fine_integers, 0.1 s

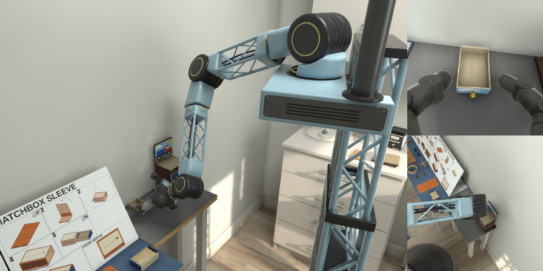R 650 13 837, 78 -23 -57, -24 -97 6, 63, tips 0 -44 176, 30 125 157, 0 42 178, -30 122 159. Camera 35 1046 1653, 31 -86 -40, -94 -34 1
64971,1275,83672,26344,-2800,13541,6318,0,-4417,17562,3034,12455,15675,0,4231,17775,-3035,12229,15919

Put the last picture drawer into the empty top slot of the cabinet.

64544,1229,82360,26402,-2635,13591,6324,0,-4373,17567,3034,12454,15675,0,4177,17804,-3034,12499,15665
